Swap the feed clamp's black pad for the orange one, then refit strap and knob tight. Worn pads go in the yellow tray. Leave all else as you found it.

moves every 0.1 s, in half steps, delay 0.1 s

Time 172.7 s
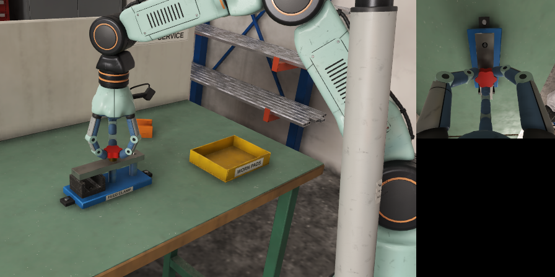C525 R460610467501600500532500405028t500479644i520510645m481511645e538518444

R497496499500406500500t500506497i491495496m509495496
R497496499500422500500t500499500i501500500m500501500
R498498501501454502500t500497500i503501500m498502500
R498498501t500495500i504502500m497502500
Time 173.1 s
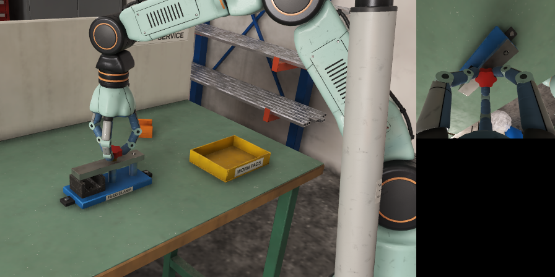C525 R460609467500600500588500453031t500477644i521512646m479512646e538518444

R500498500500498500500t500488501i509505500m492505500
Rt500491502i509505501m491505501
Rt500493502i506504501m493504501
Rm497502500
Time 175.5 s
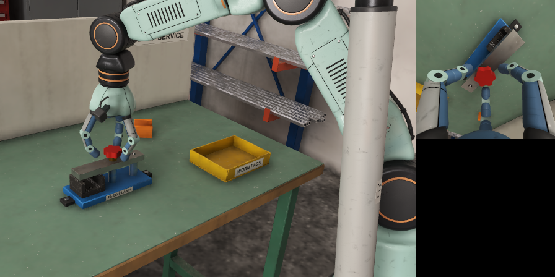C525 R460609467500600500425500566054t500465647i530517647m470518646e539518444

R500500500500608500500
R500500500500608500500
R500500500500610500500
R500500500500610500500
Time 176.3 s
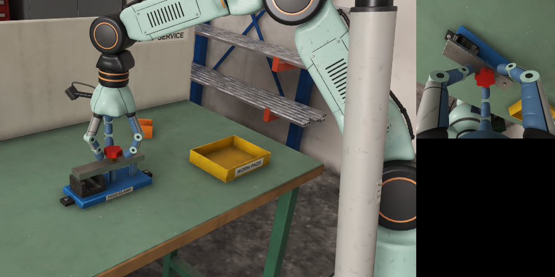C525 R460609467500600500576500565040t500473647i525514647m474515646e539518444

R500500500500512500500t500505500i495498500m504498500
R500500500500464500500t500501500i499500500m501499500
R500500500500426500500t500511495i486492493m514492493
R500500500500404500500t500521489i475484484m526485485
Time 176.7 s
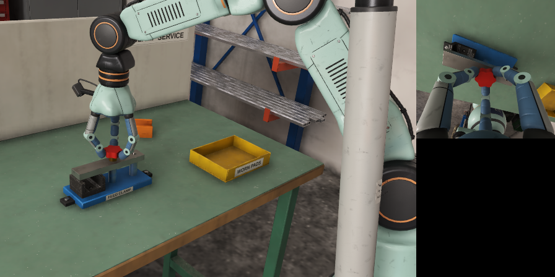C525 R460609467500600500573500569032t500477647i520512647m477512647e539518444

R500500500500394500500t500527484i468480476m534482477
R500500500500392500500t500528484m534482477
R501498502500390500500i469481476
R501498502500392500500
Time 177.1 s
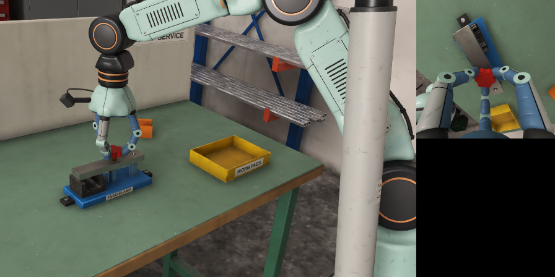C525 R460609467500600500512500599028t500479646i518511646m479511646e538518444

R501498502500392500500
R499498503498390501500
R501498504498392501500
R501498504501392502500
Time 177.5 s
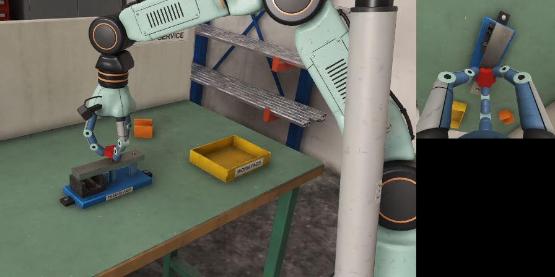C525 R460609466500600500434500575028t500479646i518510646m479511646e538518444

R498498504501392502500
R498498504500390500500
R498498504500390500500
R498498504498392501500
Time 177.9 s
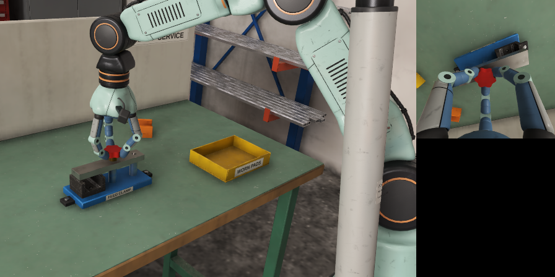C525 R460609466500600500400500492028t500478646i519510646m480512646e539518444

R496498505498390501500
R495498503501390502500
R497498502501392502500
R497498502498390501500
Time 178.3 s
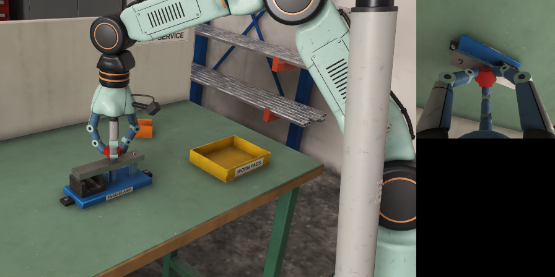C525 R461609467500600500439500421028t500479646i520510646m481512646e539518444

R497498502498392501500
R496498501499392503500i466482476m530480478
R496498501501392502500
R496498501500392500500
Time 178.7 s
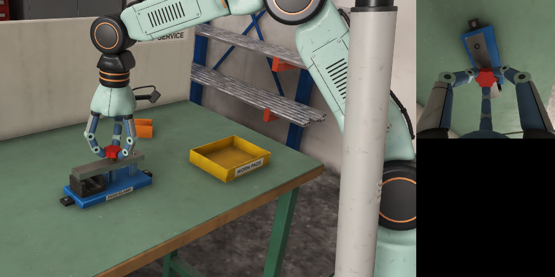C525 R460609467500600500507500400028t500479646i520510646m481513646e539518444

R496498501498392501500t500521489i473485483m524484485
R497498499498398501500t500507497i490494496m509494496
R497498499501414502500t500499500i501500500m499500500
R497498499501448502500t500497500i503501500m498502500
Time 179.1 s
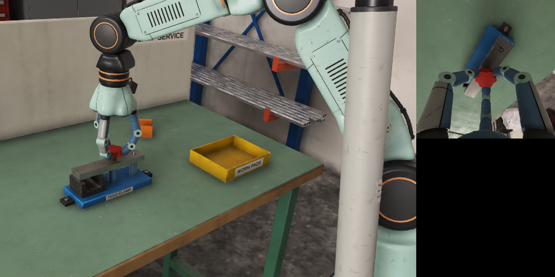C525 R460609467501600500582500443029t500478646i520511647m480513646e539518444

R497500499498482501500t500495500i504502500m497502500
Rt500487500i511506499m490505500
R500500500i511506499
Rt500492500i508505500m494503500
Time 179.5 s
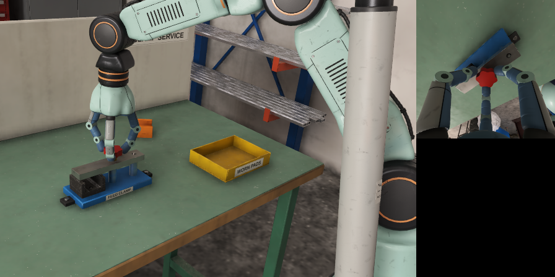C525 R460609467500600500590500456039t500473646i524514647m476515646e538518444

Ri502502500
R500500500500508500500
R500500500502542499500i499499500
R500500500502578499500
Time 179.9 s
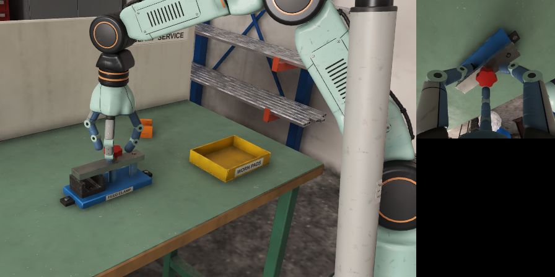C525 R460609467500600499589500454055t500465646i531518646m470518646e539518444

R500500500500598500500
R500500500500606500500
R500500500500608500500
R500500500500610500500
